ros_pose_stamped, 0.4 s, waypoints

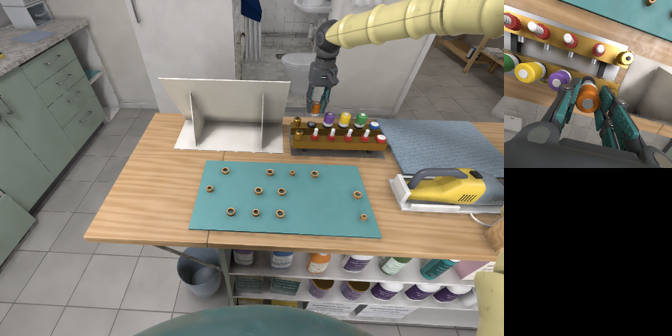R 903 -268 146, 0 0 -100, 9 100 0, 34. Base. Camera 131 -4 623, 70 -3 -72, -4 -100 0
pose: {position: {x: 0.9030, y: -0.2676, z: 0.1458}, orientation: {x: -0.044, y: -0.999, z: 0.000, w: 0.000}}
gripper: {position: 0.0339}
base: {forward: 0.0000, left: 0.0000, turn_left: 0.000}

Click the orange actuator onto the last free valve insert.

pose: {position: {x: 0.9033, y: -0.2675, z: 0.1150}, orientation: {x: -0.042, y: -0.999, z: 0.003, w: -0.001}}
gripper: {position: 0.0002}
base: {forward: 0.0007, left: 0.0001, turn_left: -0.001}
